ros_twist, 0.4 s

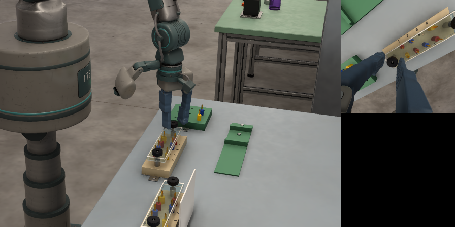R 456 -257 71, 0 0 -100, -84 -55 0, 33. Camera 601 -1638 752, -9 90 -43, 99 11 3

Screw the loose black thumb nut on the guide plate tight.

twist: {linear: {x: 0.005, y: 0.000, z: -0.006}, angular: {x: 0.00, y: 0.00, z: 0.31}}
gripper: {position: 0.025}
